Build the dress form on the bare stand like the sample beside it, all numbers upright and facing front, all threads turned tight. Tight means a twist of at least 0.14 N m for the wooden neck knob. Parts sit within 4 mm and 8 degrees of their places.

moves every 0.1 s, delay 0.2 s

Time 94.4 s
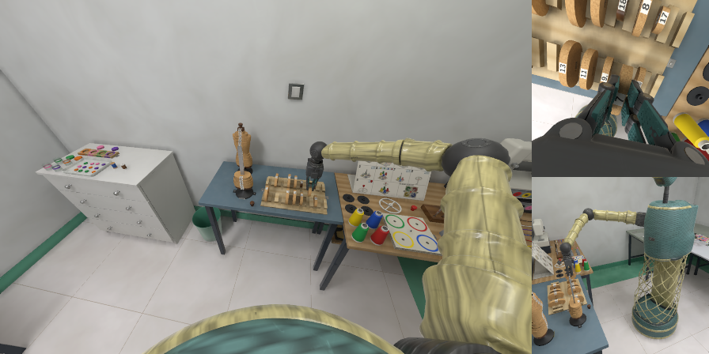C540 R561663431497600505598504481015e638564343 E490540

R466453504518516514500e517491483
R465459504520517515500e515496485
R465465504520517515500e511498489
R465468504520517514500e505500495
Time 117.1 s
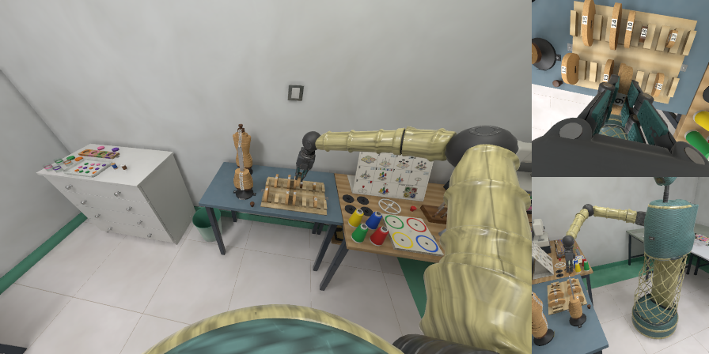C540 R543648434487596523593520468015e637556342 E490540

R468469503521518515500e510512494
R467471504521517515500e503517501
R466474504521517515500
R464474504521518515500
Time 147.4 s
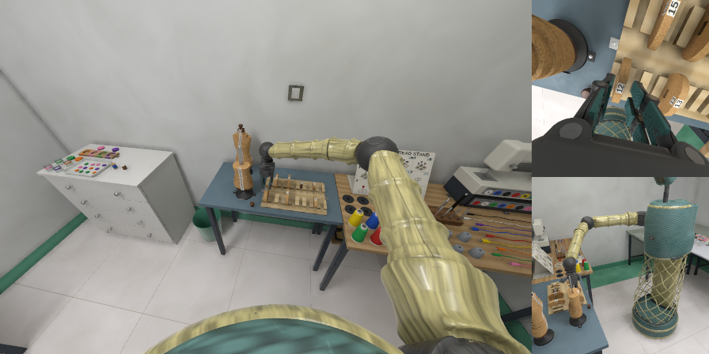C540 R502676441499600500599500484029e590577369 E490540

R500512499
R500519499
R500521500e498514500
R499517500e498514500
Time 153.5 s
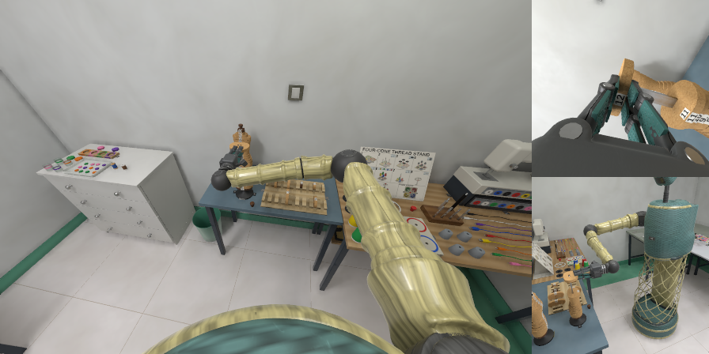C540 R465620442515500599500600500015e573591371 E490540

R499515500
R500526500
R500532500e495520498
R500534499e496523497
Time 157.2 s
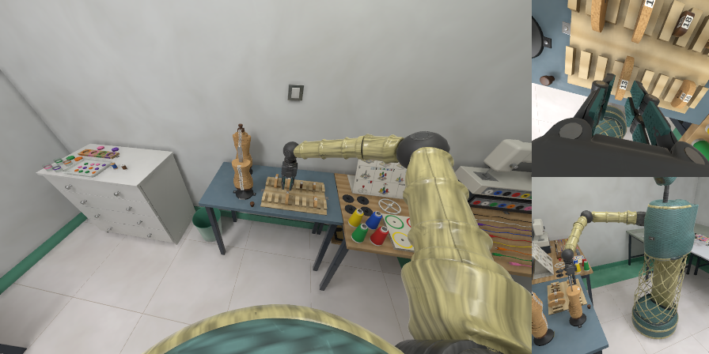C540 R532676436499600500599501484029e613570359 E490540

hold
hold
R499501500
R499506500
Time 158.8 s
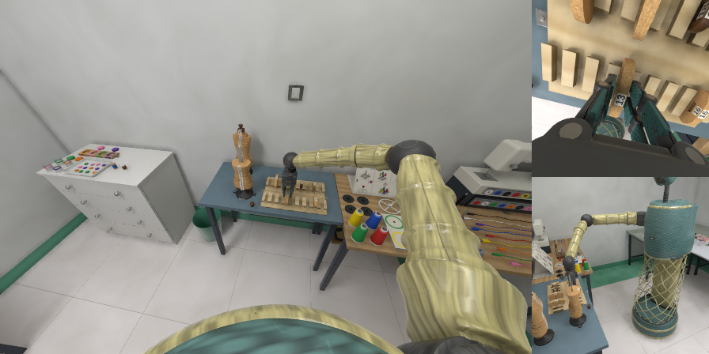C540 R533688436500600500599500484015e611576361 E490540

hold
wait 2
R500488500
R500475500
R499460500
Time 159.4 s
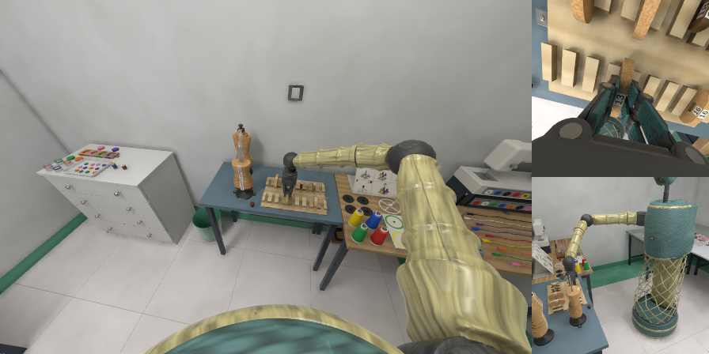C540 R533687436500600500599500484015e612575361 E490540

R497450500501501501500
R492441499507506505500
R488438499513512509500e529474481
R484443500518516513500
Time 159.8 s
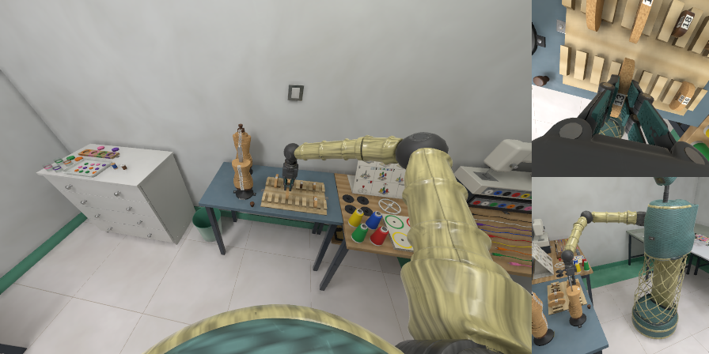C540 R532665436496600505598505480015e617564357 E490540

R481453501521519515500
R479461501522519516500
R478465500522519516500e519497486
R478466500522518516500e513504491
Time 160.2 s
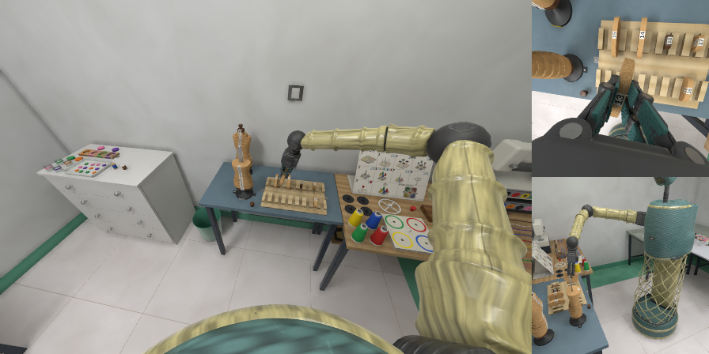C540 R525645436483593533588529462015e629556349 E490540

R476468501521518516500e506508497
R474470502522519515500e499516504
R471470502523520515500e490522511
R469471502524520516500e481525517
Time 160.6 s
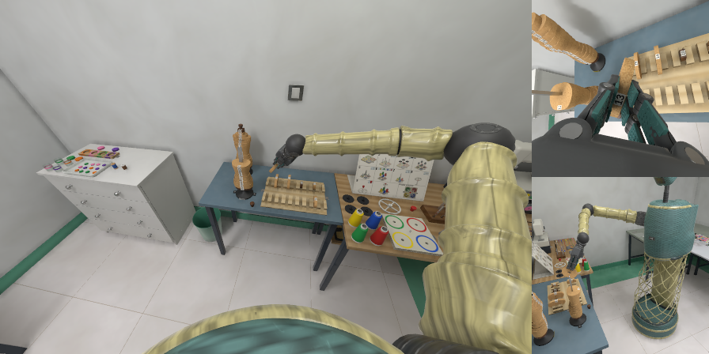C540 R515630437477572566565561455015e632559347 E490540

R468473503524520516500e472525522
R466475503524520516500e460527527
R463477504524521516500
R458480505524520516500
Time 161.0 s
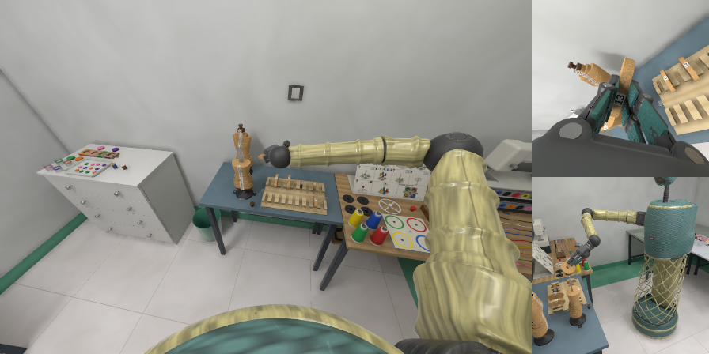C540 R502617437487540591534588467015e620570356 E490540

R452482505523519515500
R450489506518516511500
R451498507511510507500e434520518
R460506507506505503500e450518511
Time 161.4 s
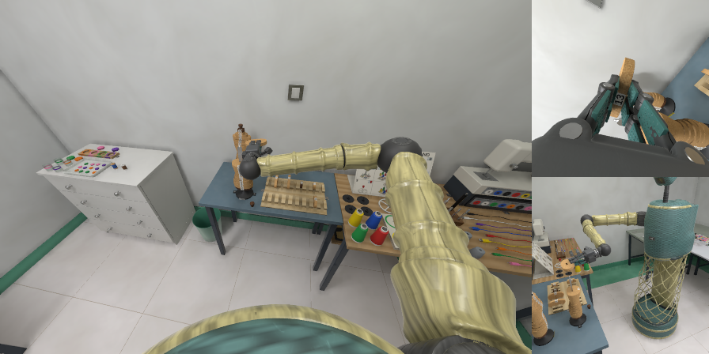C540 R483608439509507599505600493015e591579368 E490540

R471512506502502501500
R481514505
R488511504
R494509502
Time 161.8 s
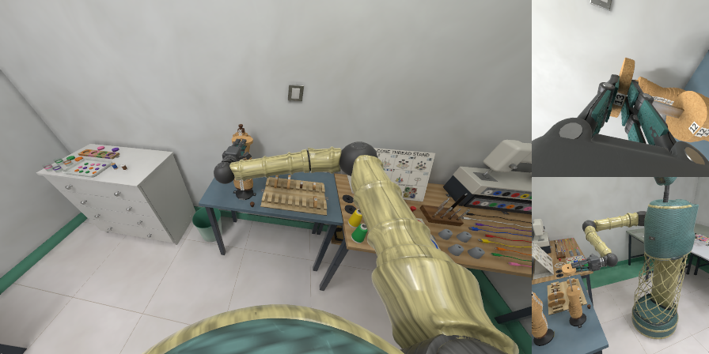C540 R467611442516500599499600500015e574584372 E490540

R498504500
hold
hold
hold
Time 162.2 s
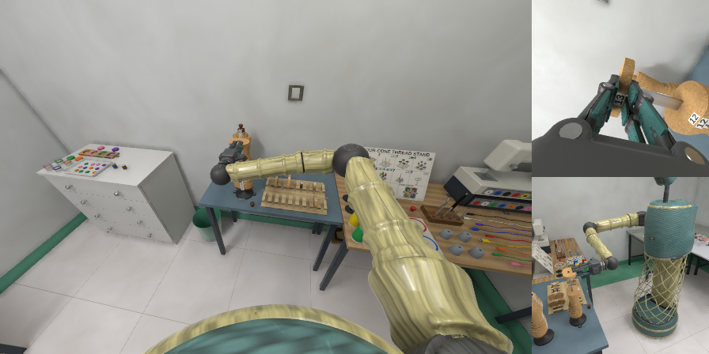C540 R465614443516500599500600500015e573586372 E490540

R499500500
R499501501
R499503501
R500505500
R500505500
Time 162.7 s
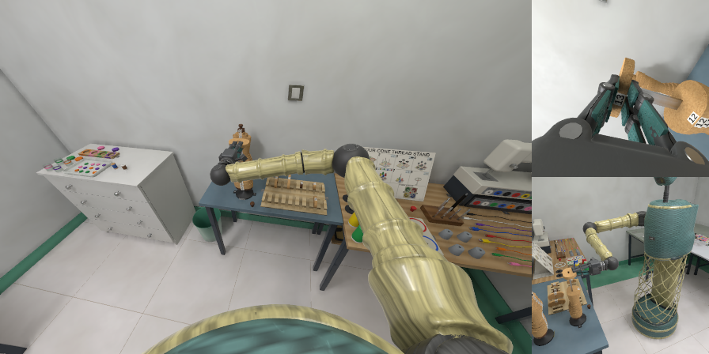C540 R465614443516500599500600500015e572586372 E490540

R500505500
R500506499
R500506499
R499505500
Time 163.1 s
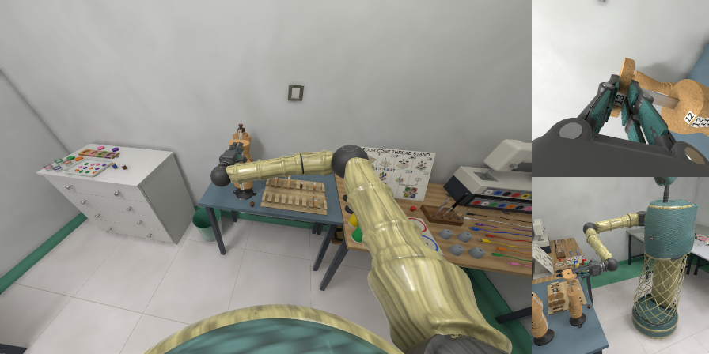C540 R465617444516500599500600500015e572587372 E490540

R499505500
R500505500
R500503500
hold
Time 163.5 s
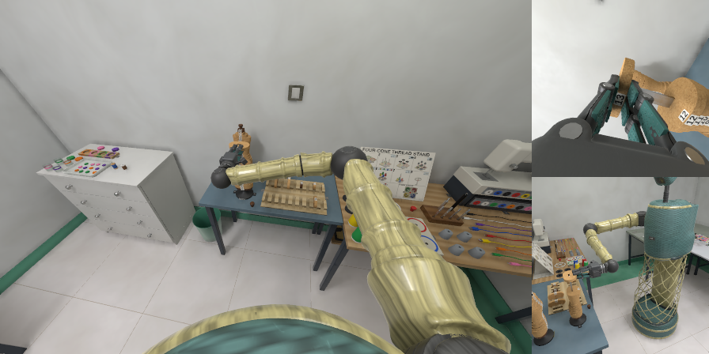C540 R465619443516500599500600500015e572588372 E490540

hold
R500508499
R500519499
R500531500e497520498
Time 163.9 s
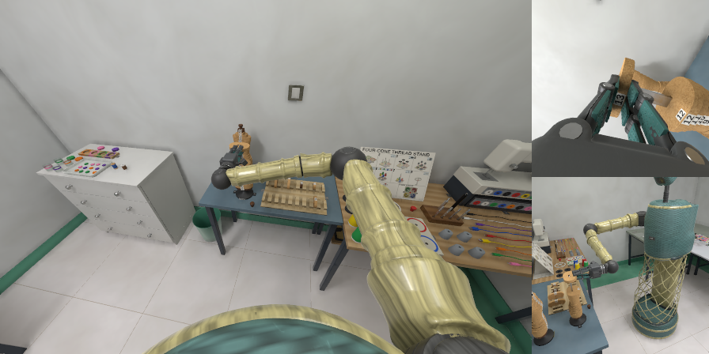C540 R465620444516500599500600500015e571589372 E490540

R500536500
R500532500
R500520500500500500510
R500509500500500500507
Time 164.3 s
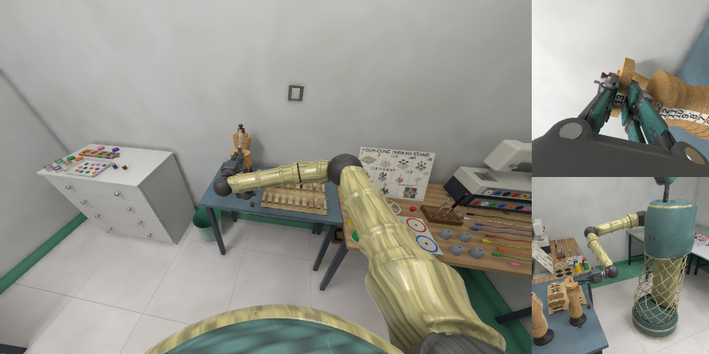C540 R465634443516500599500600500015e569598371 E490540

hold
hold
hold
hold
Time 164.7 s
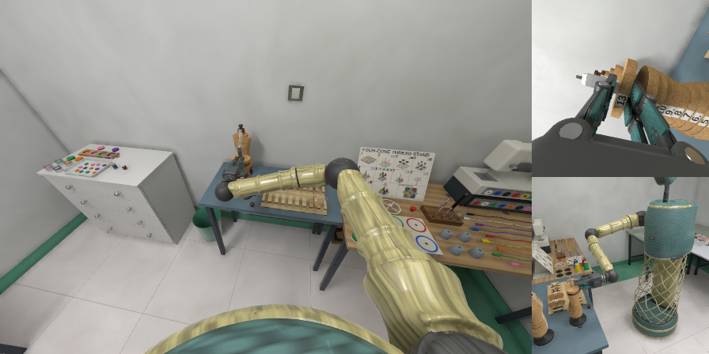C540 R465638443516500599500600500023e569599371 E490540

R498501489
R499503477
R511498469499500499500
R528491469497499498506
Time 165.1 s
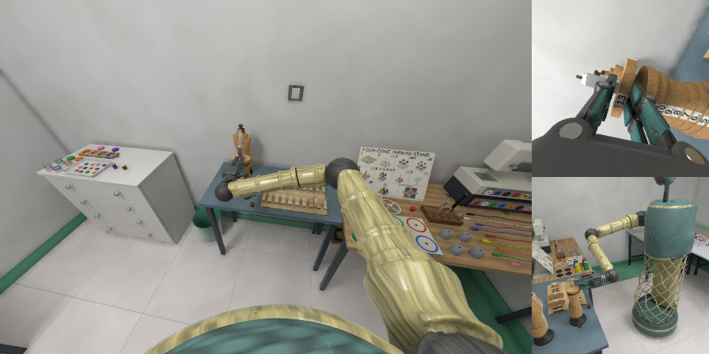C540 R465639440516500599500600500023e569599370 E490540

R546492480492497495500e553484493
R557497493485496491500e566478488
R557502504479494488500e567472484
R552506510476491486500e562469481
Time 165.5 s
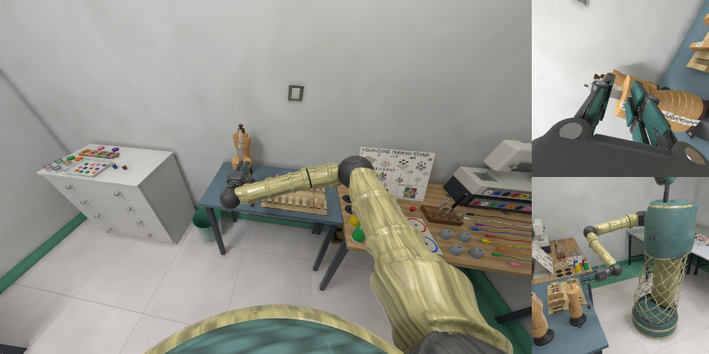C540 R479636430513508599506599491029e590592368 E490540

R546511513474488487500e556469479
R542513515473487488500e548471479
R539515516473485488500
R536516517474484489500
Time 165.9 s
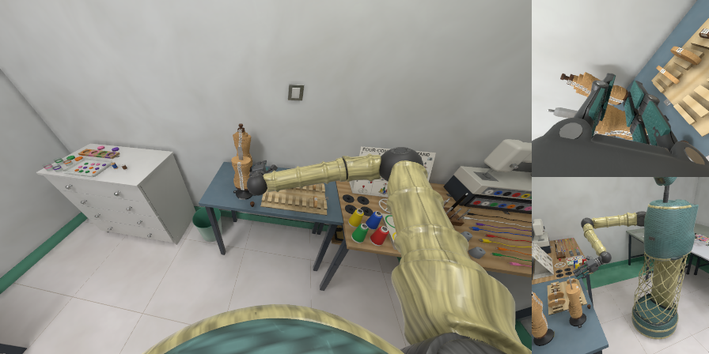C540 R501639435503541591530587460029e615578359 E490540

R532517516475483491500e522479486
R529516517476482491500e515484490
R525516516479482492500
R522515516481482492500
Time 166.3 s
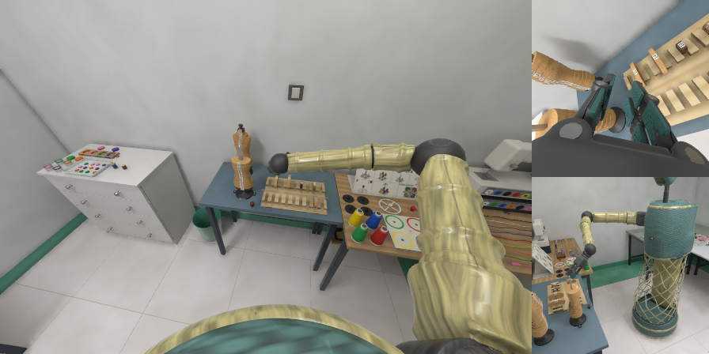C540 R516648442493573568555560442029e625570353 E490540

R520516515482482492500
R518515515483482492500
R518517515483480491500e484508510
R517519516482479491500
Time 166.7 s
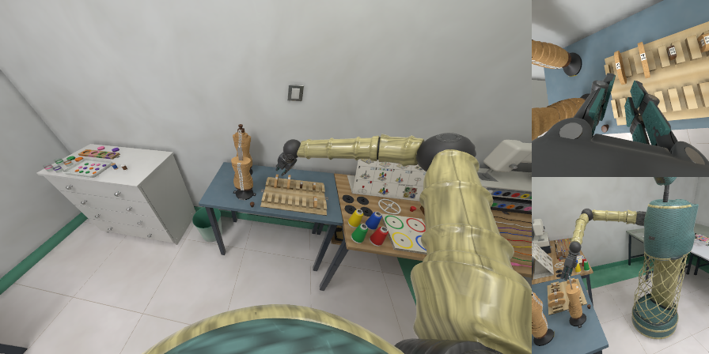C540 R526655450488590542577536447029e623567354 E490540

R519524520482479490500
R518528525484478489500
R516533529487481491500
R513536532490486493500
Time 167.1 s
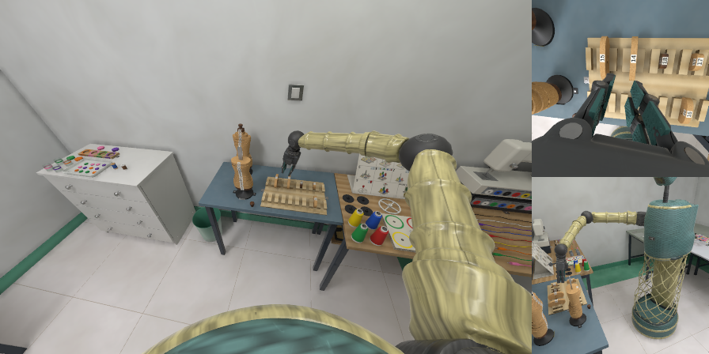C540 R534664458492599513594512468029e609573362 E490540

R507531526495492495500
R501521516
R500509507
hold
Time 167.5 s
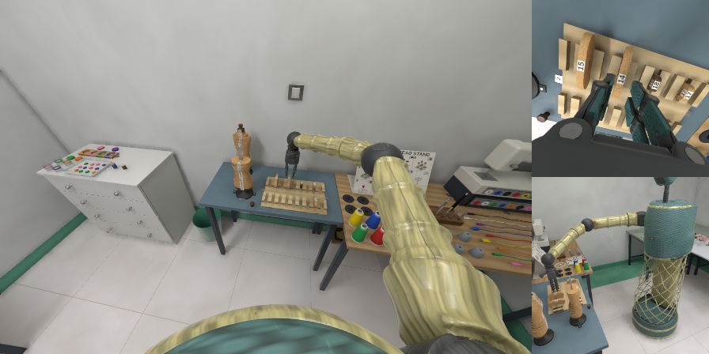C540 R539678470499600499599501484029e591585368 E490540

hold
hold
hold
hold
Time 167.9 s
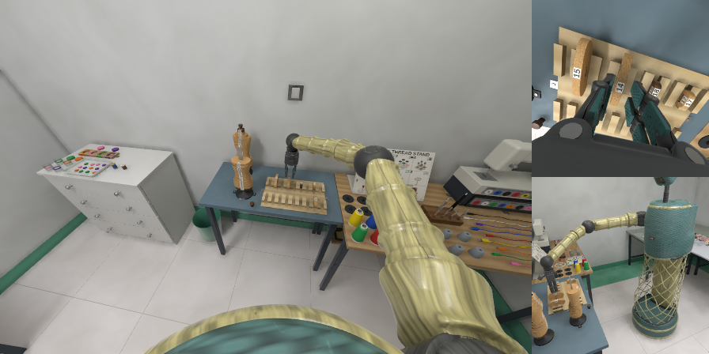C540 R539679471500600500599500484029e590585368 E490540

R500506500
R499513501
R499519501
R499520500
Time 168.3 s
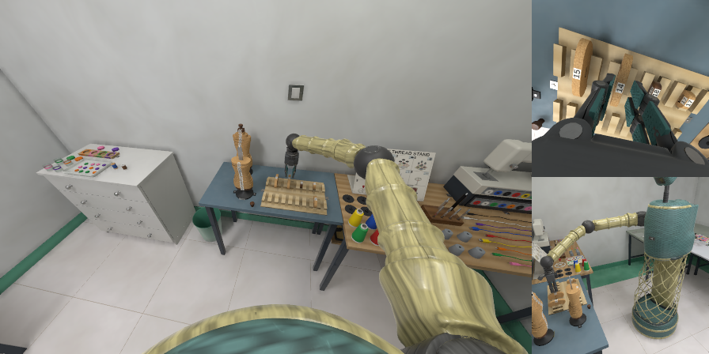C540 R539681472500600500599500484029e589587369 E490540

R500517499
R500510499
R500504500
hold
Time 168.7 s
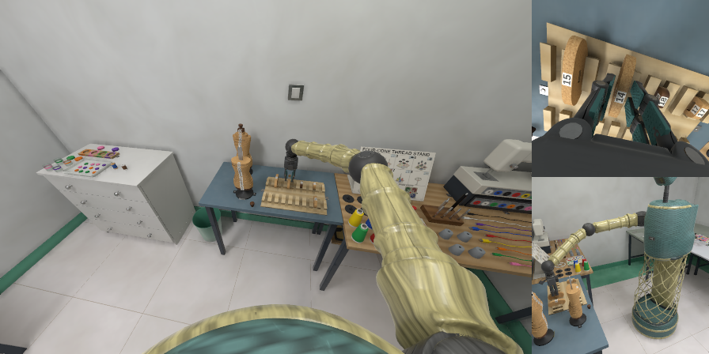C540 R538689472500600500599500484029e587591369 E490540

hold
R500499500500500500471
hold
R499500499
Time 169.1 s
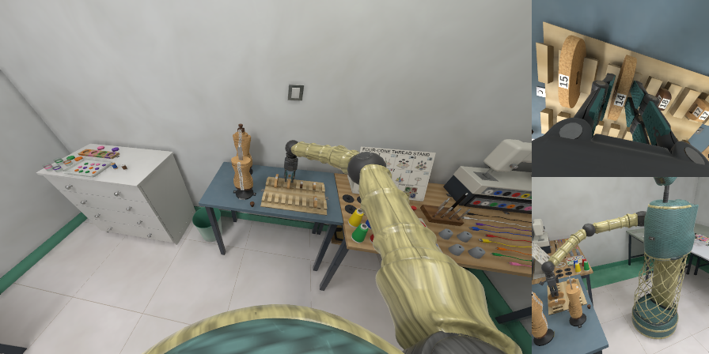C540 R539690472500600500599500484028e587592369 E490540

R499500499
hold
hold
R500490500
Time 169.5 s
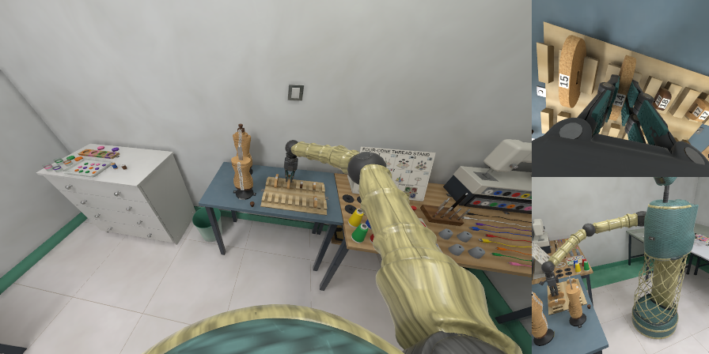C540 R538690472500600500599500484015e587592369 E490540

R500478500
R499465499
R497457497501501501500
R493450495505504504500
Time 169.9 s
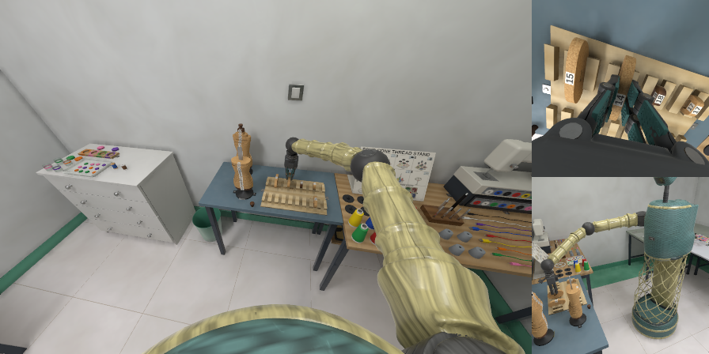C540 R538681471500600500599500484015e590586368 E490540

R488445491509508507500
R484447488513513510500
R482453486517516513500
R480459486520517515500
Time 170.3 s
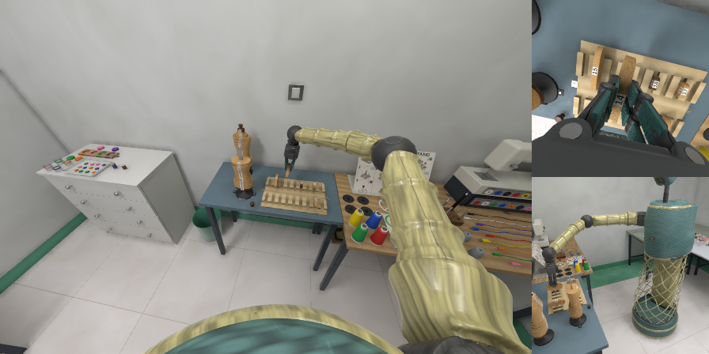C540 R534659468492599515596512473015e605572363 E490540

R479463486520517515500
R478468486519516514500e530490482
R478471487518515514500
R479473488517514513500
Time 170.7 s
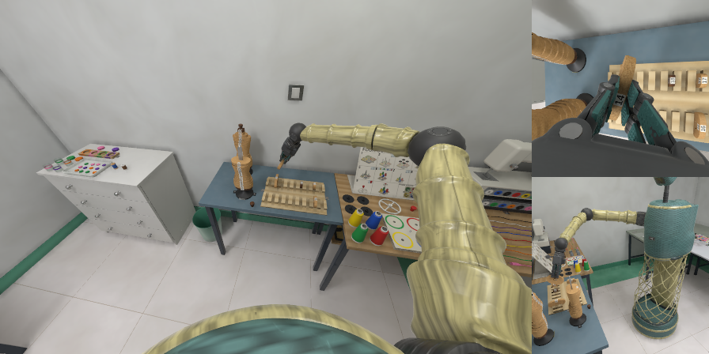C540 R525642462480586547581542458015e622563355 E490540

R478474488517514513500
R477475487517515513500
R475475487518516513500e502520501
R472475487520518514500e495527506
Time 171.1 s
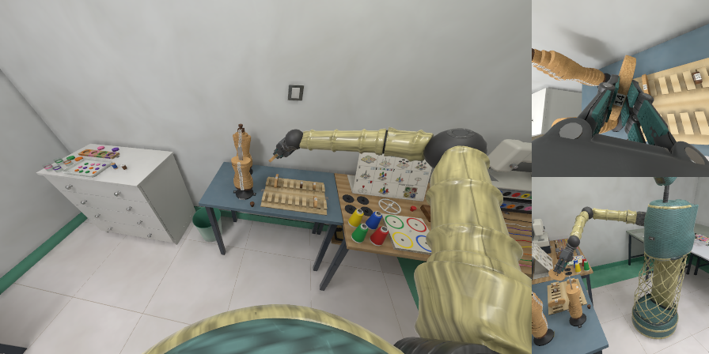C540 R516631457478566571560567456015e627564351 E490540

R470475487521518514500e484527512
R468475487522518514500e474527517
R466476488522519515500
R463478488521519515500
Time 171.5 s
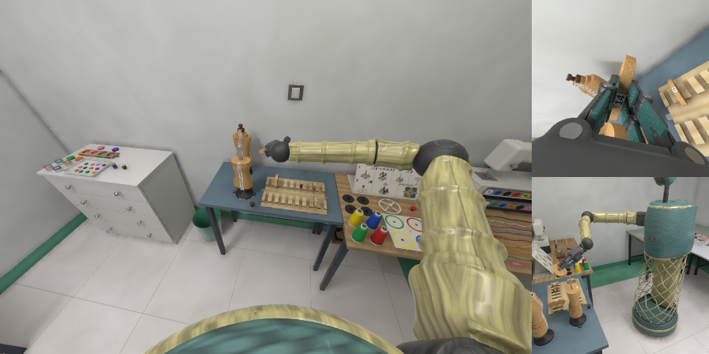C540 R504619451488538592533589468015e621575356 E490540

R459480488520518513500
R454483490518516511500e436522525
R450487492515513510500e432520522
R454496495509509506500e441515516
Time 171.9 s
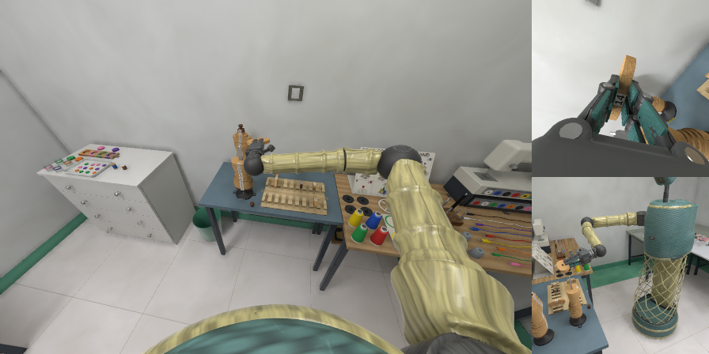C540 R486609445508509599506599491015e599584366 E490540

R461503499505505503500e454512510
R472509501
R481511503
R488512503
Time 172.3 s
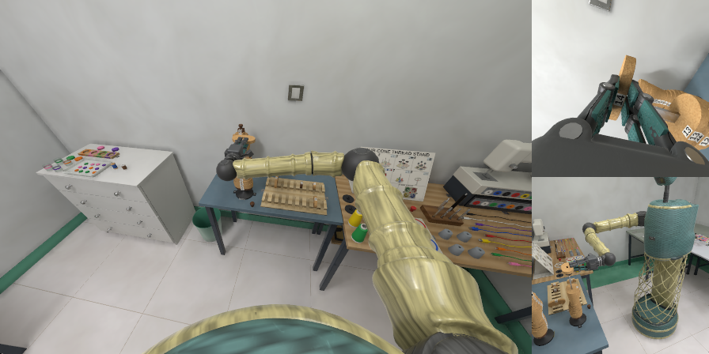C540 R469610444516500599499600500015e578590371 E490540

R492510501
R496505501
hold
hold
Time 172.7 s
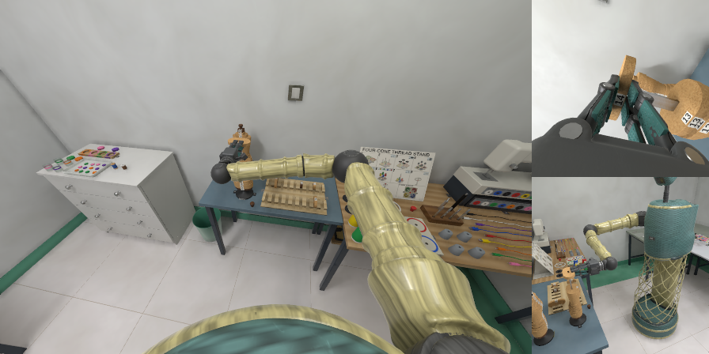C540 R465614445516500599500600500015e574592371 E490540

R500500499
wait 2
R500500500
R501502499
R501503499
R500504499
